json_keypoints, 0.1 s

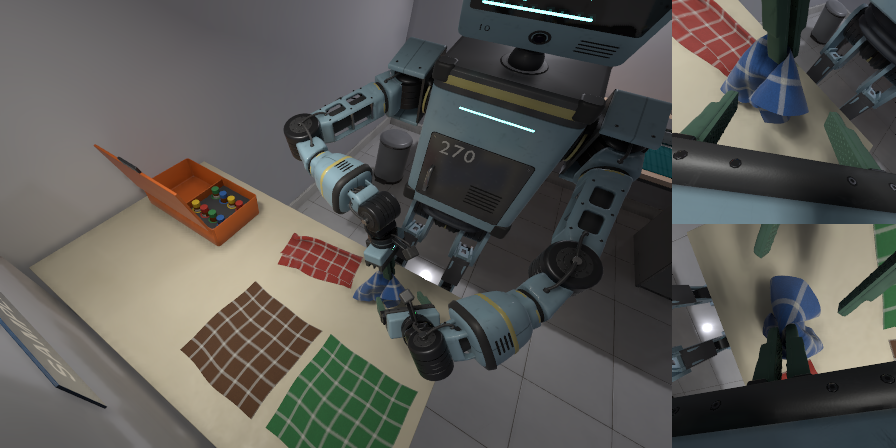R 390 -61 159, -3 30 -95, 100 -7 -6, 7. L 430 -6 135, -67 -49 -56, -64 76 10, 96. Base. Camera 855 31 831, -58 -33 -74, -54 84 6
{"right": {"points": [393.8, -96.9, 273.1, 376.4, -60.3, 159.4, 403.1, -62.0, 157.9]}, "left": {"points": [510.9, 52.7, 202.2, 393.4, 38.0, 141.2, 467.3, -50.0, 129.6]}, "base": [0.0, 0.0, 0.000]}

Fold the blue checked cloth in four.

{"right": {"points": [394.0, -96.9, 273.2, 376.8, -60.2, 159.5, 403.2, -62.0, 158.0]}, "left": {"points": [500.6, 43.3, 191.2, 383.1, 28.6, 130.2, 457.0, -59.5, 118.6]}}
